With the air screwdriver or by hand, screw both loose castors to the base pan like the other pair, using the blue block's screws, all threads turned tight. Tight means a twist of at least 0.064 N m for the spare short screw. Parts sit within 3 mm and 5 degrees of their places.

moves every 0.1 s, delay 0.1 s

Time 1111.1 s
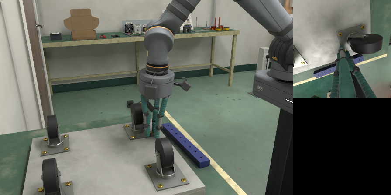C521 R499596426492600506423490563019e546481420

R501500504500443499500e496494513
R499500505500443499500e493496514
R498500505500447500500e493498513
R499500503500467500500
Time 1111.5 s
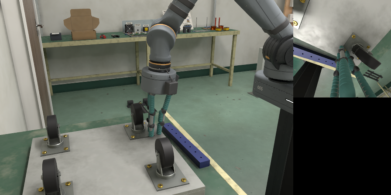C521 R499596428491600499402491483019e545479425

R500500500500489500481
R500500499500500500500
R500500500500502500500
R500500500500502500500
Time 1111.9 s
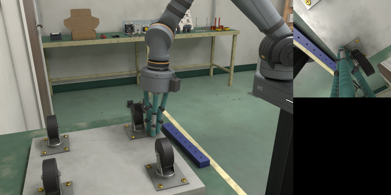C521 R499596429491600496411490456016e544478427

R501500500500506500500
R501500498500525500500
R501500496500545500500
R500500496500554500500
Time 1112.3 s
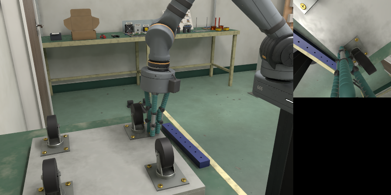C521 R499596429491600498405490472014e545479426

R500500495499556500500
R499500496499556500500
R498500496499556501500
R497500497499557501500
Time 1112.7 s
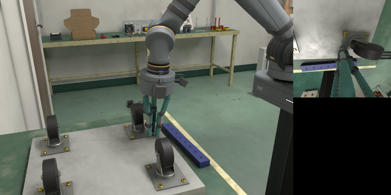C521 R499596427492600506415490551014e546481420

R497500497499557501500
R496499498499556501500e496512496
R496499499500552501500
R498499499500532501500
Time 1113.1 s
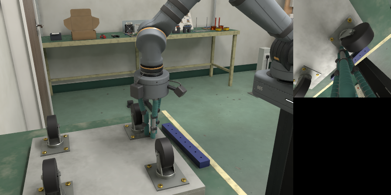C521 R497596426499600510482490598014e544486418

R499499499500511501510
R500499499500502501505
hold
hold
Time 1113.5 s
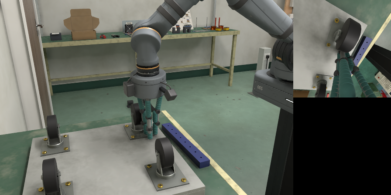C521 R497596426501600510511490599020e543487417

hold
hold
hold
R502501500500476500500
R504501500500452500500
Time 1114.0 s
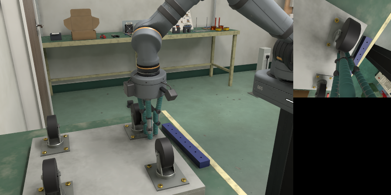C521 R497596426501600510507490599019e543487417

R505499501499444500500
R504499502500443500500
R503500504500443500500
R503500504500444499500
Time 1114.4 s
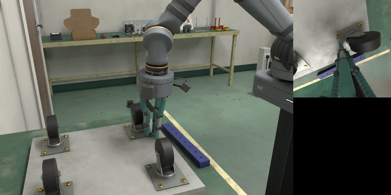C521 R499596426493599507430490570019e546482419

R502500504500444499500
R500500505499443500500e498496514
R499500505499443500500
R499500504500447500500
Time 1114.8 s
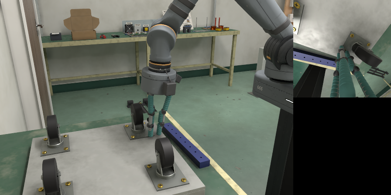C521 R499596428490599499401490493019e546479424

R499500502500467500500
R500500501500489500481
R501500499500500500500
R500500499500502500500
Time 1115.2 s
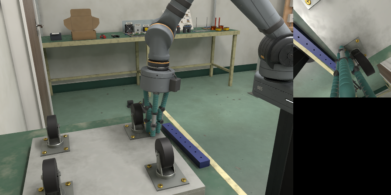C521 R499596429491600496411490455019e544478428

R500500500500502499500
R500500499500506500500
R501500498500525500500
R501500496500545500500
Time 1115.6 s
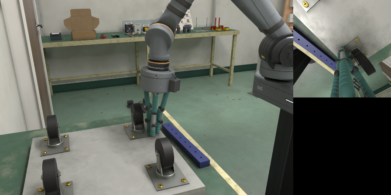C521 R499596429491600497407490464015e544478427

R500500496500554500500
R500500496499556500500
R499500496499556500500
R498500496499556500500
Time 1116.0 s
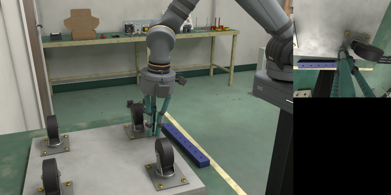C521 R499596427492600505410490542014e546480422

R497500497499557501500
R497500497500556501500e498512492
R496500498500556501500
R496500499500552501500
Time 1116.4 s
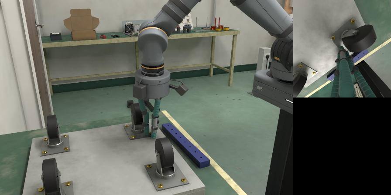C521 R497596426498600510472490595014e545484418

R497500500500533501500
R499500500500512501510
R500500500500502501505
hold
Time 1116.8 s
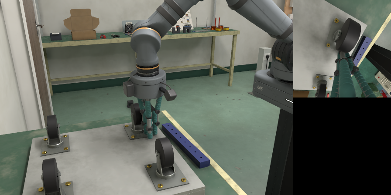C521 R497596426502599510512490599017e542487418

hold
hold
hold
R502500499500476500500
R504500499499452500500
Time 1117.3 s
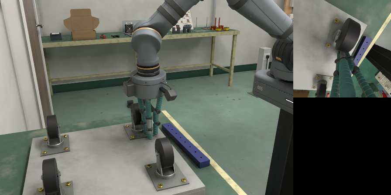C521 R497596426501600510507490599019e543487418

R505499501499443500500
R504500503500443500500
R503500503500443500500
R503500503500443500500
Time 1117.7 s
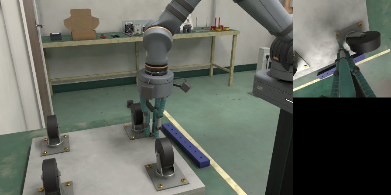C521 R499596426493600507430490571019e546482419

R502500504500444500500e500494511
R501500505500444499500e498496512
R499500505500443499500e493497514
R498500504499447500500e492498514
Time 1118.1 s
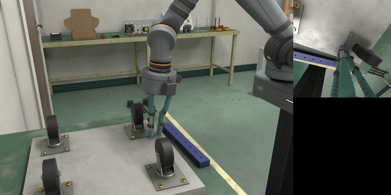C521 R499596428490600500401490494019e546479424

R499500503499467500500
R500500501500489500481
hold
R500500499500502500500
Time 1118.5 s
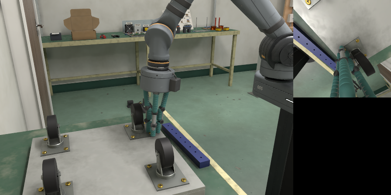C521 R499596429491600496411490455017e544478427

R500500500500503500500
R500500499500506500500
R501500498500525500500
R501500496500545500500
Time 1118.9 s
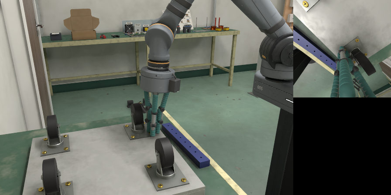C521 R499596429491600497407490464014e544479427

R500500496500554500500
R500500496500556500500
R499500496499556500500
R498500496499556500500
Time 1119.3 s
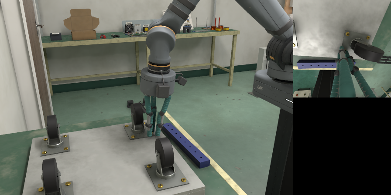C521 R499596427492600505410490542014e546480422

R497500497499556501500
R497500498499557501500
R496500499500556501500e496511496
R496500499500552501500e496512497
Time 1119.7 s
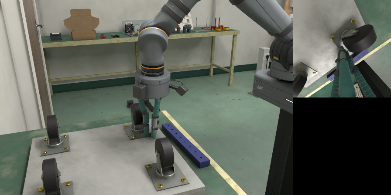C521 R497596426498600509472490596014e544484418

R498500500500533501500
R499500500500512501510
R500500500500502501505
hold
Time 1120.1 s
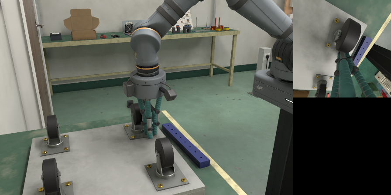C521 R497596426502600509512490599016e542487418

hold
hold
hold
R502500499500476500500
R504500499500452500500
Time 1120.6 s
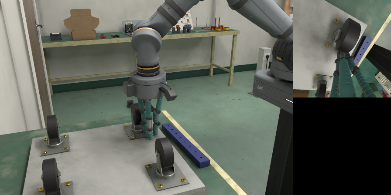C521 R497596426501600510507490599019e543487418

R505500500500444500500
R504500502500443500500
R503500503500443500500
R503499504500443500500
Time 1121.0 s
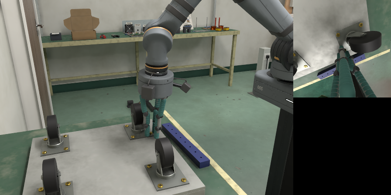C521 R499596426493600507430490571019e546482419

R502499505500443499500
R501500505500444499500e496496513
R499501505499444499500e495498514
R499500504499447500500
